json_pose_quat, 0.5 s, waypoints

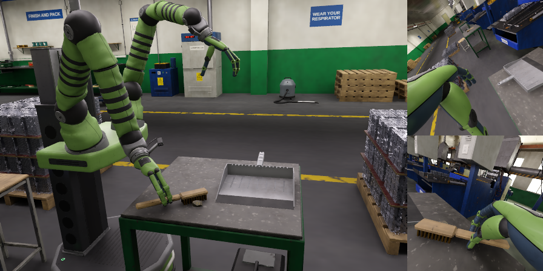R 528 -444 25, 43 -12 -89, 47 -81 34, 18, tips 15 27 147, 24 60 144, 6 60 144. L 596 31 367, 0 0 -100, -100 0 0, 118, tips 15 27 141, 23 -110 144, 6 -110 144. Camera 890 -1231 485, -27 92 -29, 96 27 -4
{"right": {"position": [0.528, -0.444, 0.025], "rotation": [0.122, 0.932, 0.280, 0.195], "gripper": 0.018, "thumb": [0.015, 0.027, 0.147], "index": [0.024, 0.060, 0.144], "middle": [0.006, 0.060, 0.144]}, "left": {"position": [0.596, 0.031, 0.367], "rotation": [0.000, 0.706, -0.708, -0.001], "gripper": 0.118, "thumb": [0.015, 0.027, 0.141], "index": [0.023, -0.110, 0.144], "middle": [0.006, -0.110, 0.144]}}

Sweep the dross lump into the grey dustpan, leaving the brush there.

{"right": {"position": [0.578, -0.504, 0.026], "rotation": [0.079, 0.852, 0.468, 0.220], "gripper": 0.003, "thumb": [0.020, 0.065, 0.141], "index": [0.020, 0.035, 0.133], "middle": [0.005, 0.044, 0.137]}, "left": {"position": [0.596, 0.031, 0.366]}}
